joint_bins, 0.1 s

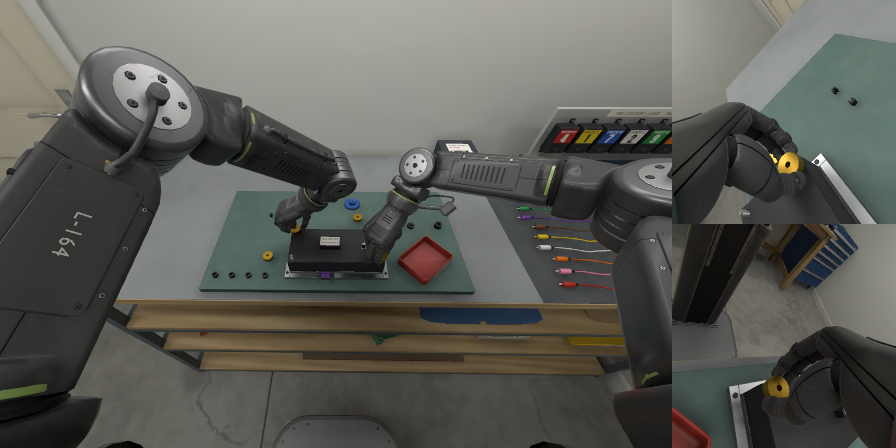R joints 92 36 -108 89 130 -71 -93, 455 -101 89, 0 0 -100, -69 72 0, 19, tips 14 23 104, 20 54 105, 6 54 105, -8 36 47, -18 35 42. L joints 111 -1 -139 81 105 -81 152, 535 98 90, 0 1 -100, -10 -100 -1, 18, tips 14 -23 104, 21 -53 105, 5 -54 106, -8 -36 47, -18 -35 43. Torso joints 744. Base. Head 0 49. Camera 135 -2 562, 66 0 -75, 0 -100 0

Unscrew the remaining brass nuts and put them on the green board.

131 133 124 135 128 141 141 16 129 123 129 128 130 129 128 130 129 128 128 128 128 128 128 131 129 127 136 120 135 122 14 129 133 129 129 126 129 128 124 129 128 128 128 128 128 128 128 128 128 128 128 128
